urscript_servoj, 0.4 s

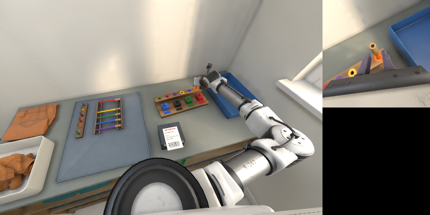R joints 78 87 -98 92 65 -41 31, 863 -298 928, 71 -6 -70, -8 -100 1, 30. Torso joints 678. Base. Camera 246 -6 1463, 62 -5 -78, -7 -100 0
servoj([1.3566, 1.5199, -1.7064, 1.6127, 1.1298, -0.7099, 0.5344])
rq_move(185)
set_torso([0.678])
set_base([0.000, 0.000, 0.0000])

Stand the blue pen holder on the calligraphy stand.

servoj([1.3263, 1.6905, -1.6296, 1.7500, 1.2356, -0.9693, 0.7602])
